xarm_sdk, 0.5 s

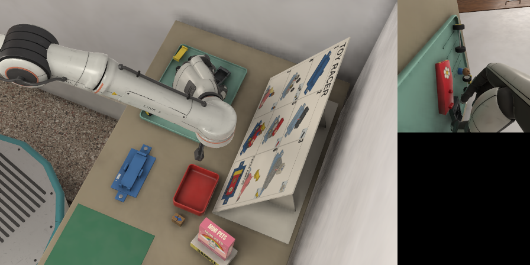R 627 -465 30, 77 4 -64, -5 100 0, 27, tips 21 33 176, 22 100 178, 9 62 105, -14 57 94, -30 56 85. Camera -96 -945 1328, 40 28 -88, 64 -77 5
arm.set_servo_cartesian([627.2, -465.1, 29.6, 179.9, 50.2, -177.4])
arm.set_gripper_position(167)
arm.move_thumb(20.9, 33.0, 176.5)
arm.move_index(21.7, 100.3, 177.8)
arm.move_middle(9.1, 61.8, 105.4)
arm.move_ring(-13.8, 57.2, 93.9)
arm.move_little(-30.3, 55.5, 84.7)

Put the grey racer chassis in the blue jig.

arm.set_servo_cartesian([627.1, -465.1, 21.4, 180.0, 50.2, -177.3])
arm.set_gripper_position(168)
arm.move_thumb(21.1, 33.3, 176.5)
arm.move_index(21.1, 100.2, 177.8)
arm.move_middle(9.0, 61.8, 105.8)
arm.move_ring(-14.2, 57.2, 93.8)
arm.move_little(-30.0, 55.4, 85.0)
